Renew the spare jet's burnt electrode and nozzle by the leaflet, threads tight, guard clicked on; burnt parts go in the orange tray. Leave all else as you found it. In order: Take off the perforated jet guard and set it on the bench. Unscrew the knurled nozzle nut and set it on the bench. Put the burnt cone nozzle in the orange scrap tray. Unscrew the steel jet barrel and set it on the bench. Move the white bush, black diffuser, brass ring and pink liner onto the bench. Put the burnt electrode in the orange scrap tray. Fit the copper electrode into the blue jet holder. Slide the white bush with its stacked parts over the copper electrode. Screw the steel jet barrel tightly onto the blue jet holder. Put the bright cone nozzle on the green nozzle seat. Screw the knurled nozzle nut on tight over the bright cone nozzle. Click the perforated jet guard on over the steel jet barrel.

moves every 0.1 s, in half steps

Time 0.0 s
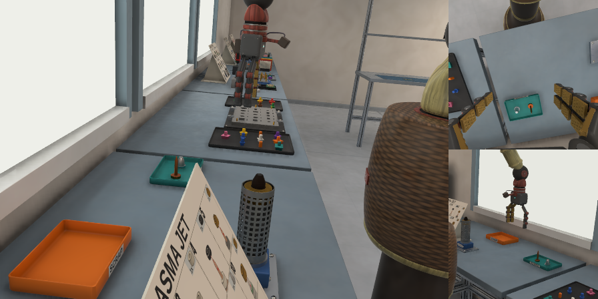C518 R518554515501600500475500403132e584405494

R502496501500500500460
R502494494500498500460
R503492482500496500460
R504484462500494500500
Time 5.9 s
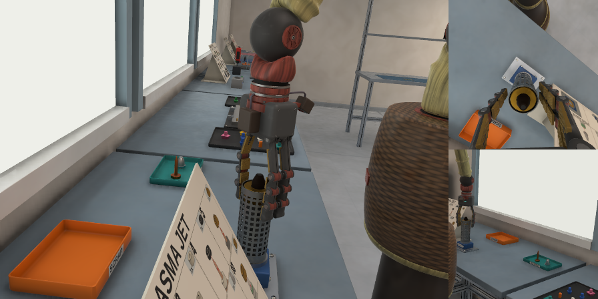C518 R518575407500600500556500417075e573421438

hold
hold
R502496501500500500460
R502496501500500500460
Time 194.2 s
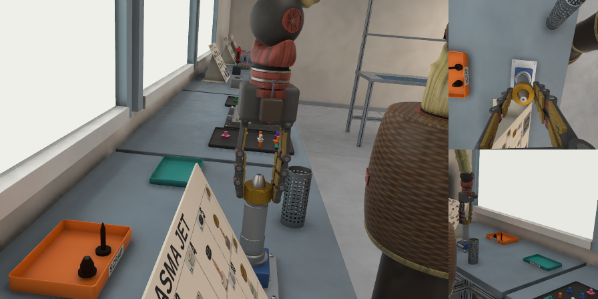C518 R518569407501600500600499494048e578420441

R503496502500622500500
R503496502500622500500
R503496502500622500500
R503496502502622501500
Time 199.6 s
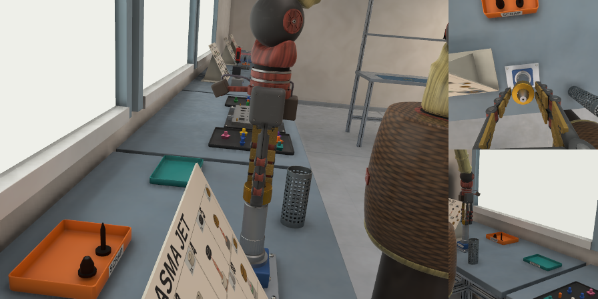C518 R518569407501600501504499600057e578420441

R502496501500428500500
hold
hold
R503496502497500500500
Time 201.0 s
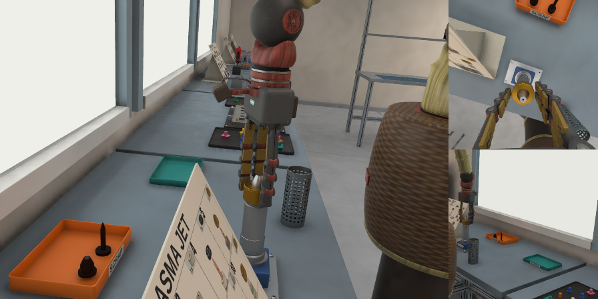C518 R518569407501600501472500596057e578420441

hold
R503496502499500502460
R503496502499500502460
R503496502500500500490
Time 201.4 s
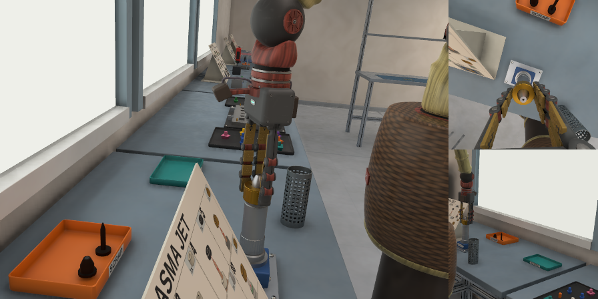C518 R518569407500600501472500596049e578420441

R503496502500500500490
R503496502500500500490
R503496502500528500500
R503496502500574500500
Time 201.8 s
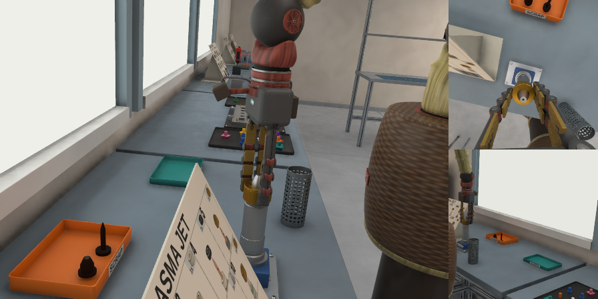C518 R518569407501600501486500599048e578420441

R503496502500608500500
R503496502500620500500
R503496502500622500500
R503496502500622500500
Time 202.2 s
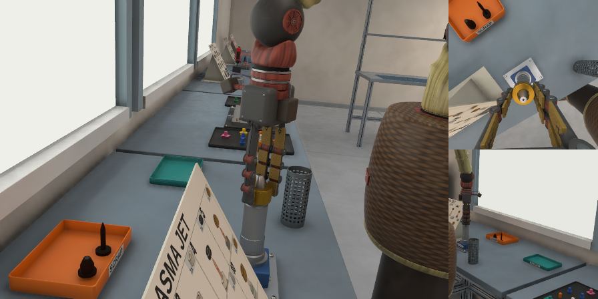C518 R518570407501600500567499574048e578420441

R503496502500622500500
R503496502500622500500
R503496502500622500500
R503496502500622500500
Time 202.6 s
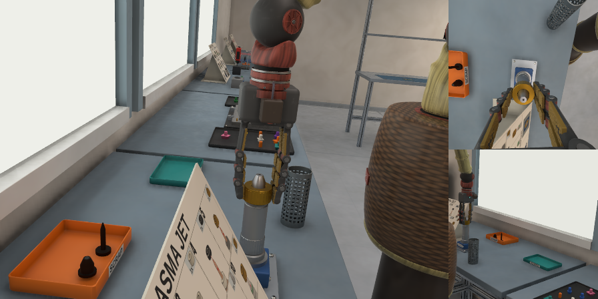C518 R518570407501600500600499494048e578420441

R503496502500622500500
R503496502500622500500
R503496502500622500500
R503496502500622500500
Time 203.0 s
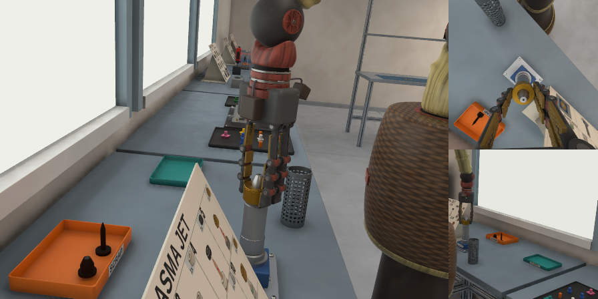C518 R518570407500600500558500418048e578420441

R503496502500622500500
R503496502500622500500
R504496501500622500500
R504496501500622500500
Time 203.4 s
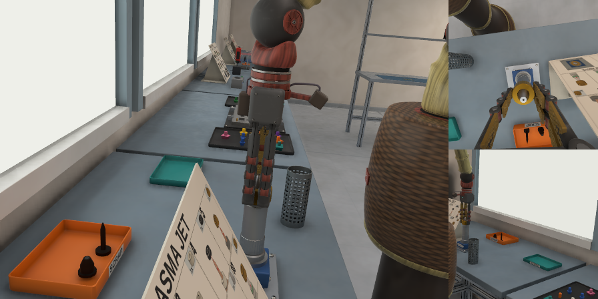C518 R518570407500600500472500404048e578420441

R504496501500622500500
R504496501500622500500
R504496501500622500500
R503496502500622500500
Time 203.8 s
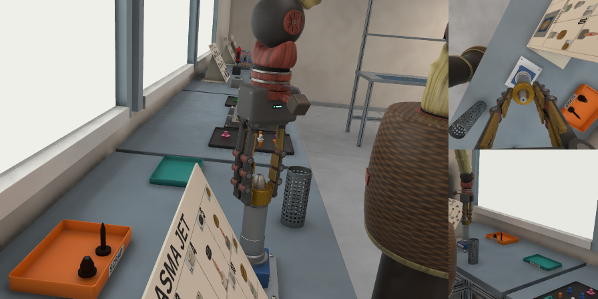C518 R518570407500600500408500462048e578420441

R503496502500624500500
R503496502500624500500
R502496501500622500500
R502496501500622500500
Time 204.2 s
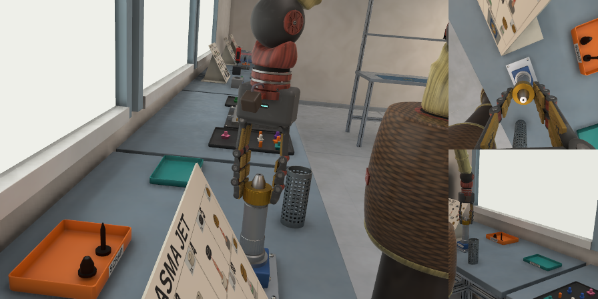C518 R518570407500600500413500549048e578420441

R502496501500594500500
R502496501500548500500
hold
hold
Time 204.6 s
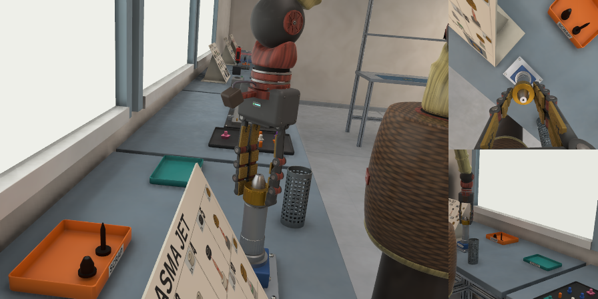C518 R518570407500600501433500574048e578420441

hold
R503496502500500500510
R503496502500500500509
hold
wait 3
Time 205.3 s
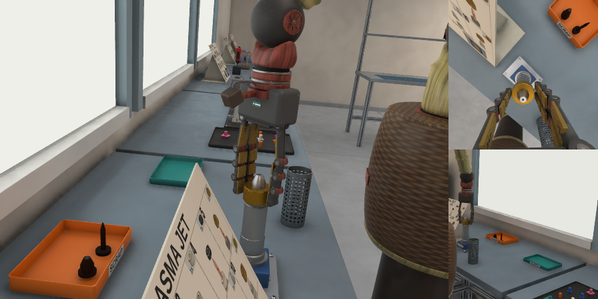C518 R518570407501600501433500574057e578420441

hold
hold
R503496500500474500500
R502496501500432500500
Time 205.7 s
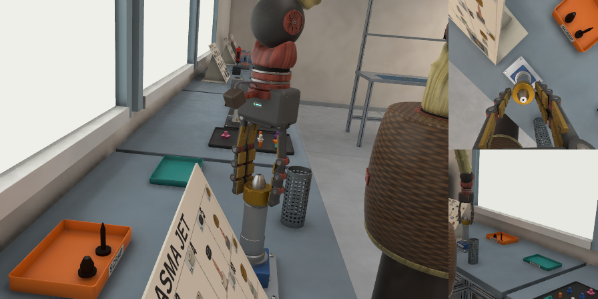C518 R518570407501600501423500564057e578420441

R502496501500402500500
R503496502500392500500
R503496502500390500500
R503496502500388500500
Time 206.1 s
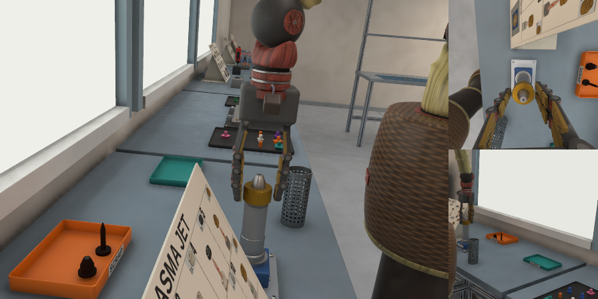C518 R518570407500600501400500501057e578420441

R502498501500388500500
R502498501500390500500
R503496502500390500500
R503496502498390499500
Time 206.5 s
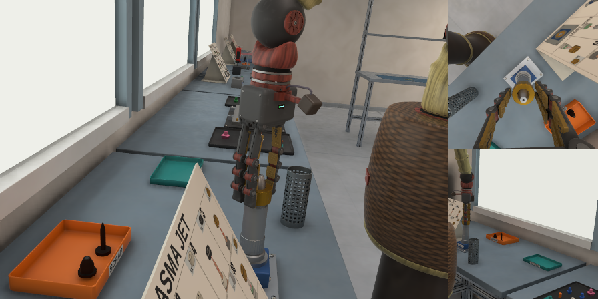C518 R518570407500600501439500421057e578420441

R503496502498390499500
R502496501500390500500
R502496501500390500500
R503496500500390500500
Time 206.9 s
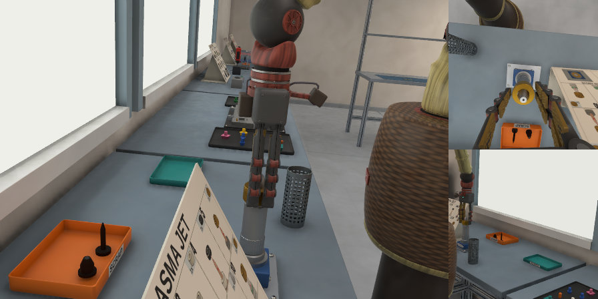C518 R518570407501600500515500401057e578420441

R503496502500390500500
R503496502500390500500
R503496502500414500500
R502498501499458502500
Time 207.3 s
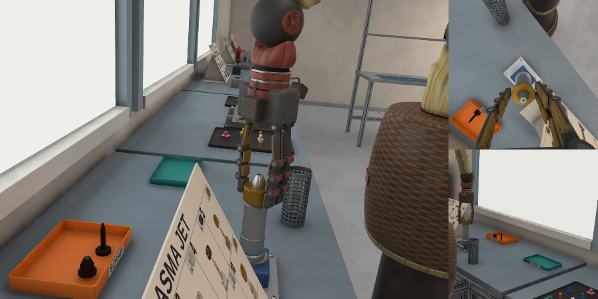C518 R518570407501600500574500433057e578420441

hold
R503496502500500500500
hold
R503496500
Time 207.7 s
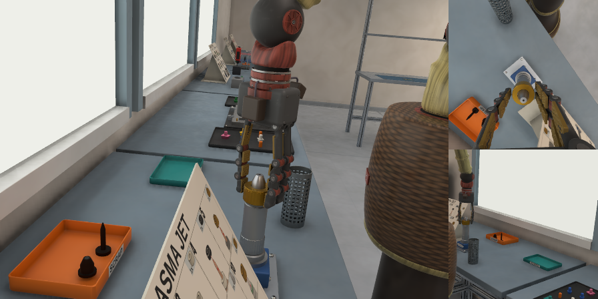C518 R518570407501600500575500434057e578420441

R503498500500500500460
R502496501500500500460
R503496502500500500460
hold
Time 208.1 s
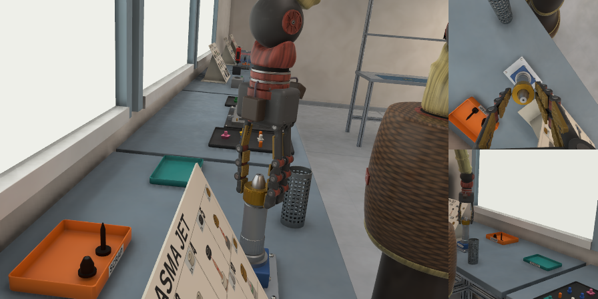C518 R518570407501600500575500434055e578420441

hold
R502496501499500502460
R503496500500500500490
R503496500500500500490
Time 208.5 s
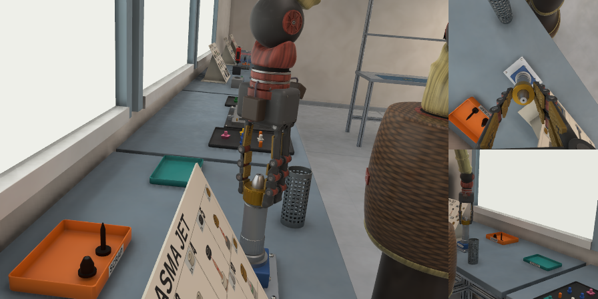C518 R518570407501600500575500434048e578420441

R503496500500500500490
hold
R502496501499524502500
R502496501499564502500
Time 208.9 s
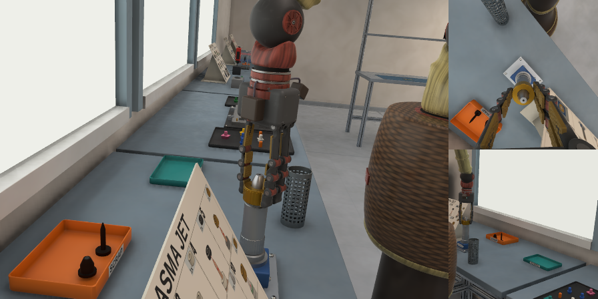C518 R518570407501600500566500425048e578420441

R502496501500594500500
R502496501500602500500
R502496501500604500500
R502496501502604501500
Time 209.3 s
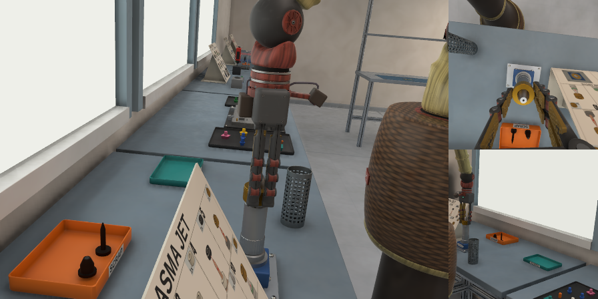C518 R518570407501600500497500400048e577420441

R502496501502592501500
R502496501502572501500
R502496501502556501500
R502496501502550501500
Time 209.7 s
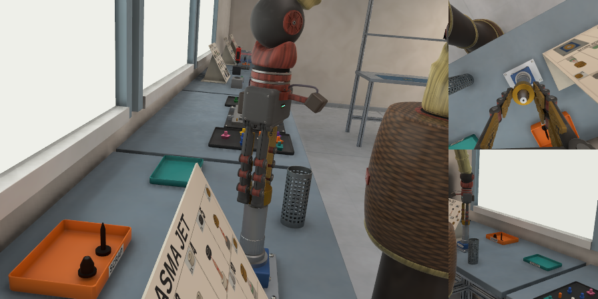C518 R518570407501600500448500415048e578420441

R502496501502550501500
R502496501500552500500
R502496501500552500500
R503496502500552500500
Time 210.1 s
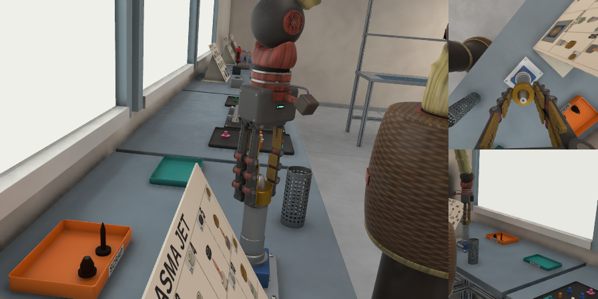C518 R518570407500600500421500439048e578420441

R502496504502552501500
R502496504500554500500
R502496504500556500500
R503496502500554500500
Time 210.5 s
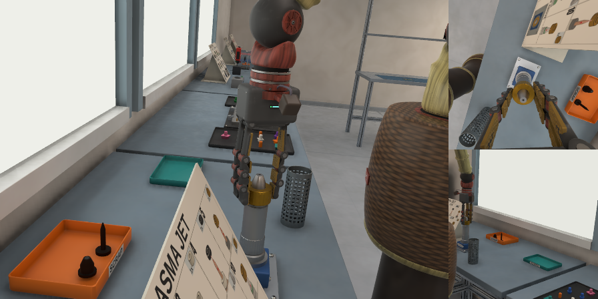C518 R518570407501600500404501472049e577420441

R503496502502542501500
R503496502502522501500
hold
hold
R502496504500502500527
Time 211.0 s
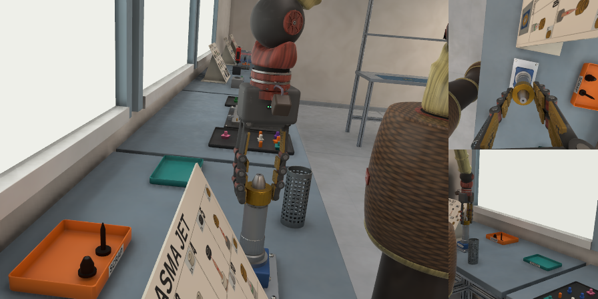C518 R518570407501600501401501484048e578420441

hold
hold
hold
R503496502
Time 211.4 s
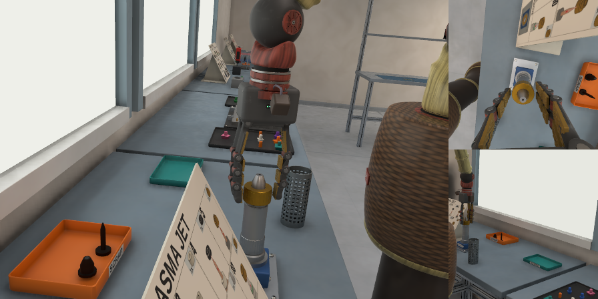C518 R518570407501600501401501485064e577420441

hold
hold
hold
hold
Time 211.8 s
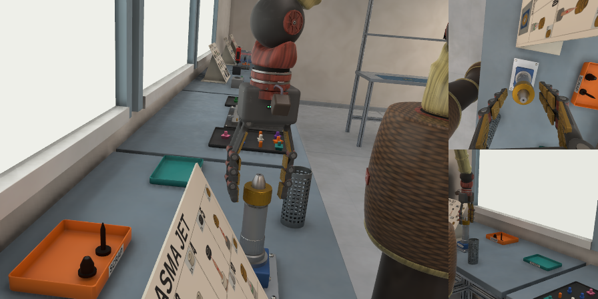C518 R518570407501600501401501485076e578420441

R503486502
R503470502
R502446501
R505428504500498500500
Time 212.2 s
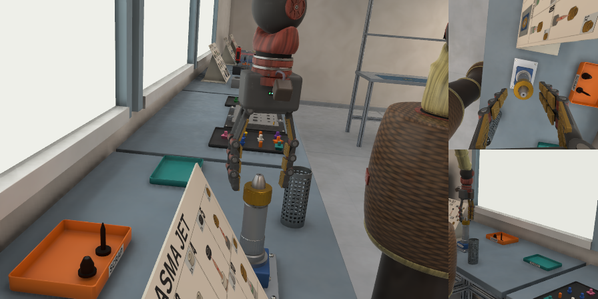C518 R518562407500600501401500485076e580417442

R507422511500496500500
R516430525500494500500
R530450553500490500500
R545472583501490498500
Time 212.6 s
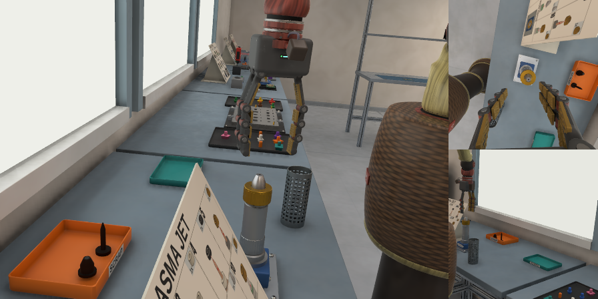C518 R522550415500600500402500479076e589409449

R556492604501488498500
R563506615501488498500
R566520617500488500500
R566530614501488498500
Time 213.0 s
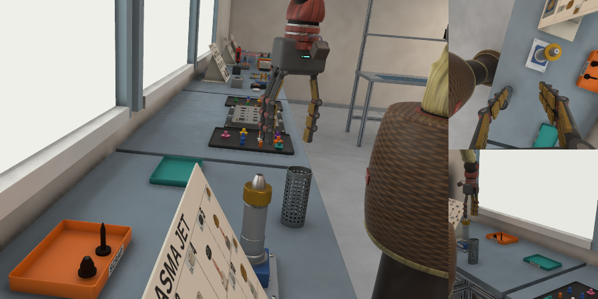C518 R535553438500600499404500471076e598403460

R562538609503488500500
R556544601503488500500
R548548588503490500500
R541550572503492500500
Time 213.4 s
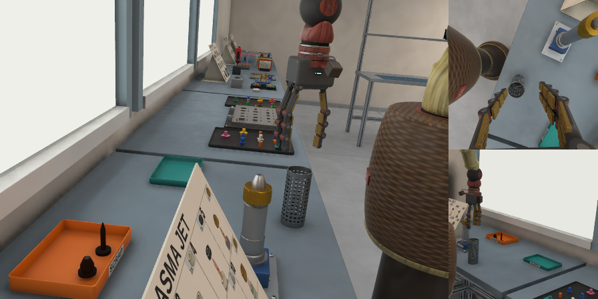C518 R546563458501600500407500464076e600403468

R529548550503494500500
R518544532503494500500
R509532515
R504520505
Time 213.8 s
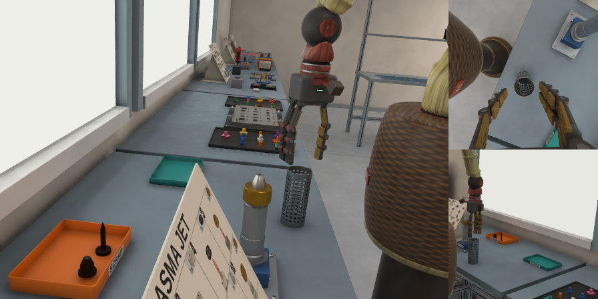C518 R549571464501600501408501461076e594407470

R502508501
hold
R503498502
hold
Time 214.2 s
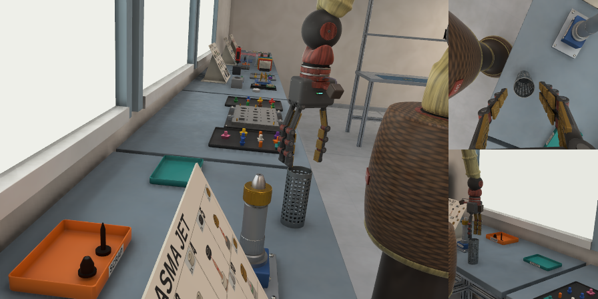C518 R549572464501600501408501461076e593408469

hold
hold
R500506500499500502494
R500518500
R502536501
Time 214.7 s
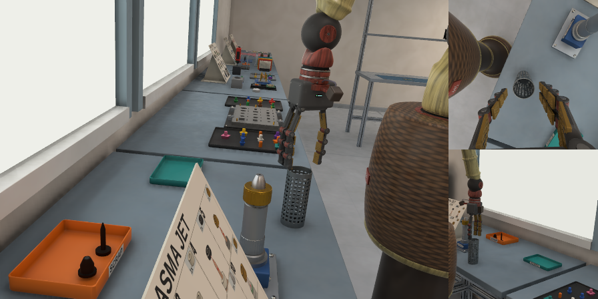C518 R549574464500600500408500461076e591410469

R502548501500500500500
R502550501
R502542501
R504526501
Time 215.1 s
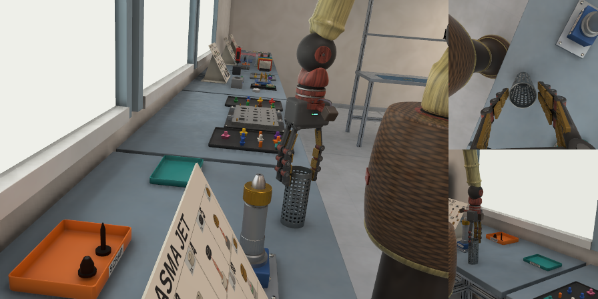C518 R548585464501600501408501461070e583417468

R504514501
R502504501
hold
R502498501
hold
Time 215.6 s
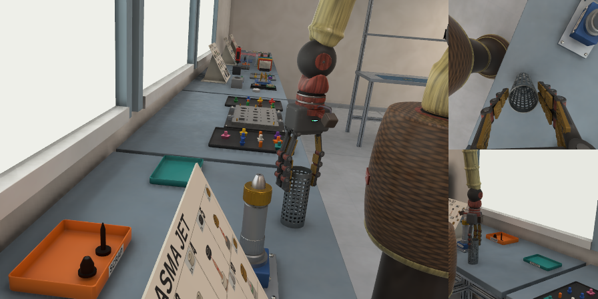C518 R549587464500600501408501461070e581419468

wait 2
R503496502500500500460
R503496502500500500460
R502498501500500500460
hold
R503498500500500500460
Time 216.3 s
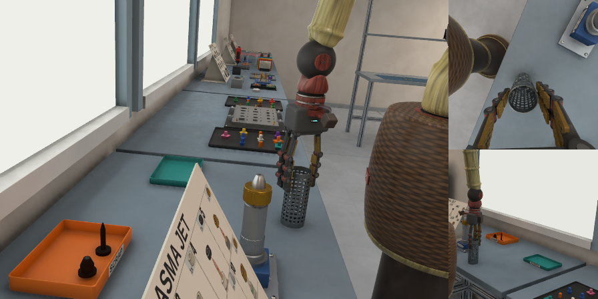C518 R549587464501600501408501461059e581419468

R504496501500500500460
R503496502500500500490
R503496502500500500490
R502496501500500500490
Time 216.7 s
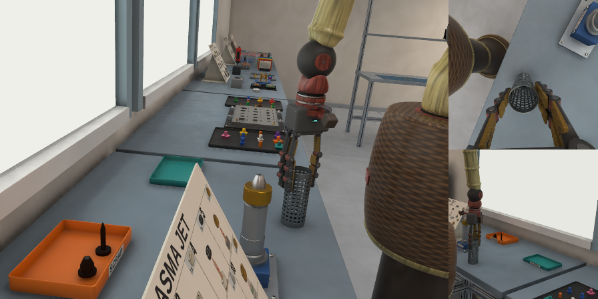C518 R549587464501600501408501461057e581419468

hold
R502490501
R502480501
R502462501
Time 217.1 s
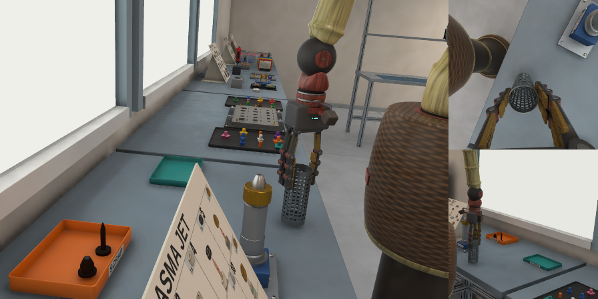C518 R549585464501600501408501461057e582418468

R502442501
R503438502
R503450502
R502472501
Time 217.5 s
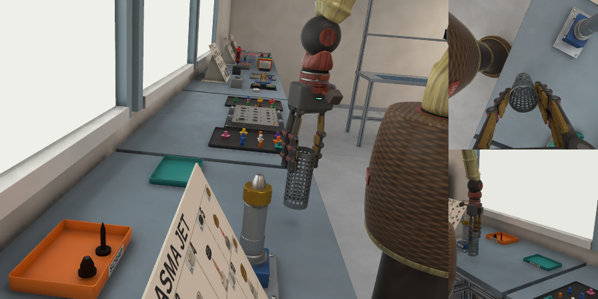C518 R549575464500600501408501461057e591410469

R500488500
hold
R502496501
R503496502499500502500
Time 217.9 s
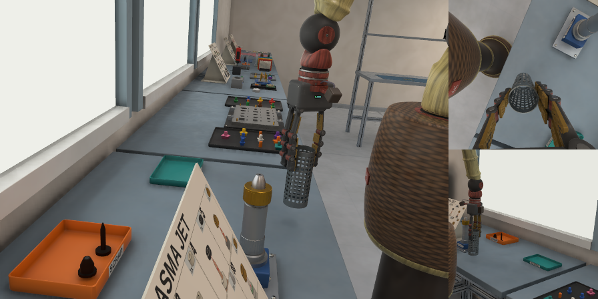C518 R548574464501600501408501461057e591410469

hold
hold
hold
R498490493500496500500
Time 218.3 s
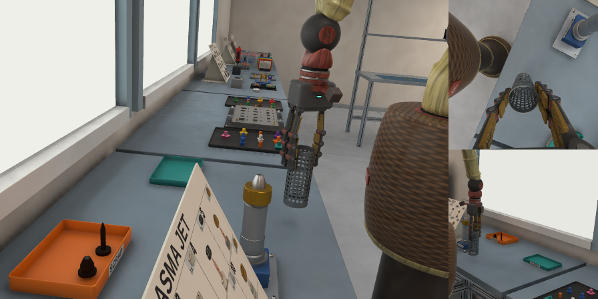C518 R549574464501600500408501460057e591409469

R493484482500492500500
R484470468500484500500
R479458456500478500500
R470440441500470500500
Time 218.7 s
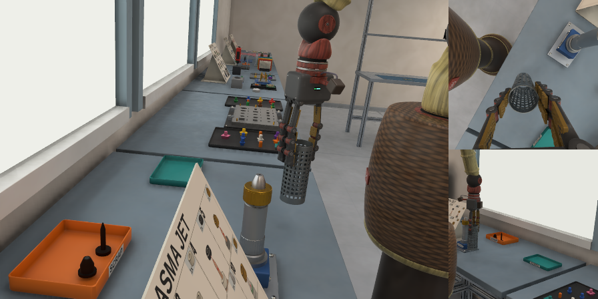C518 R545568456501600501414501449057e594407466

R465426430498464499500
R459414423497460500500
R459412423497458500500
R457410421498456499500
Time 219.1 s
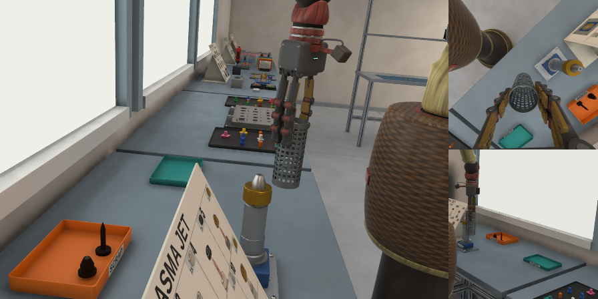C518 R536551440500600501433501426057e600402462

R458410420498456499500
R457412419498454499500
R458416417497456500500
R457424419497458500500
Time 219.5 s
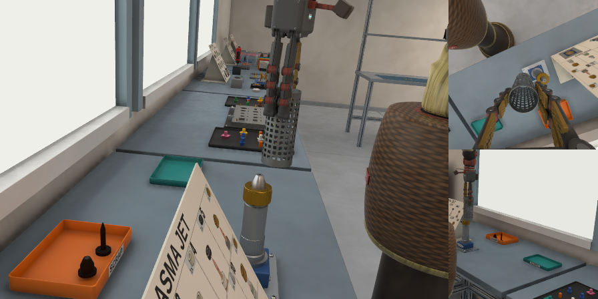C518 R526533422501600501460501408057e601399458

R460436424497462500500
R466462433500468500500
R472486445499472502500
R483514464499480502500
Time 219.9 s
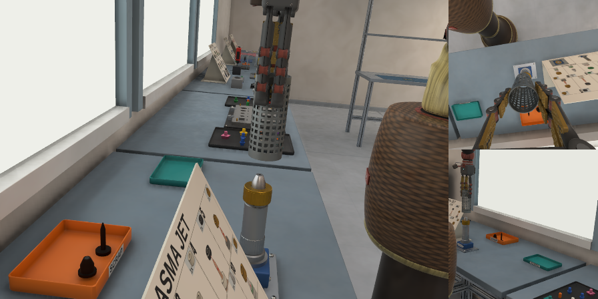C518 R518527408501600501483501402057e597401452

R492528484497488500500
R500528497
R502514501499498502500
R503504502
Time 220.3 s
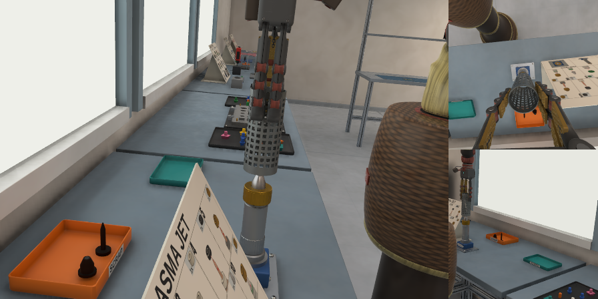C518 R518533407501600500487500401057e593404450

hold
hold
hold
R503508502
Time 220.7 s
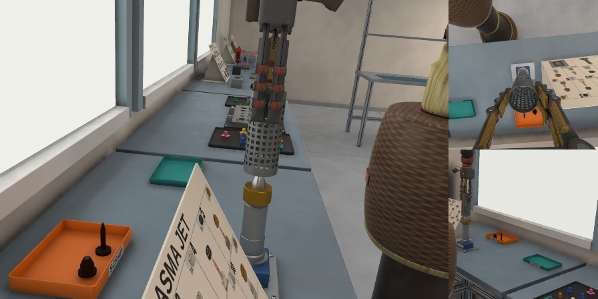C518 R518533407500600500487500401057e593404450

R503522502
R503544502
R503562502
R503572502
